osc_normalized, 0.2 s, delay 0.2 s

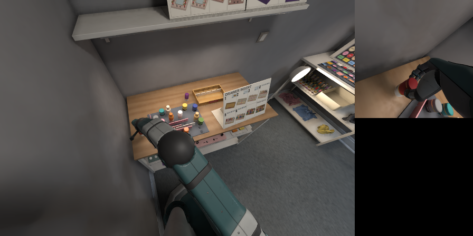R -1 689 103, 0 0 -100, -7 100 0, 30, tips 15 24 124, 24 69 126, 6 70 125. Base. Head 53 58. Camera -18 229 851, 32 43 -84, 80 -61 0

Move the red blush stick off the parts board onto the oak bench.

[0.000, 0.000, 0.000, 0.000, 0.000, 0.000, 0.68, 0.000, 0.000, 0.000, 0.000, 0.000, 0.000, 0.000, 0.000, 0.000, 0.000, 0.000, 0.000, 0.000, 0.000]
